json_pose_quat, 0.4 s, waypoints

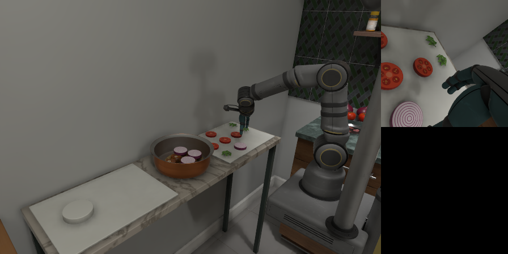R 438 -39 102, 1 -1 -100, 38 -93 1, 69, tips 13 -1 105, 18 80 106, 4 80 105. Base. Camera -152 936 586, 63 -67 -40, -72 -69 2
{"arm": {"position": [0.438, -0.039, 0.102], "rotation": [0.006, 0.981, 0.193, 0.002], "gripper": 0.069, "thumb": [0.013, -0.001, 0.105], "index": [0.018, 0.080, 0.106], "middle": [0.004, 0.080, 0.105]}, "base": [0.000, 0.000, 0.000]}

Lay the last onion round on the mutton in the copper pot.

{"arm": {"position": [0.441, -0.035, 0.022], "index": [0.018, 0.080, 0.105], "middle": [0.004, 0.081, 0.105]}}
